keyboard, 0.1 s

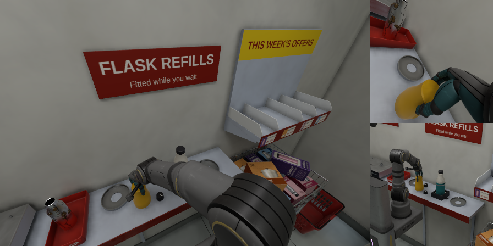R -192 546 354, 0 100 0, -72 0 69, 48, tips 13 5 105, 18 66 105, 3 66 105. Base. Camera 653, 0 54 84, 100 0 0

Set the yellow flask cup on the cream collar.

> r23 q3 x14
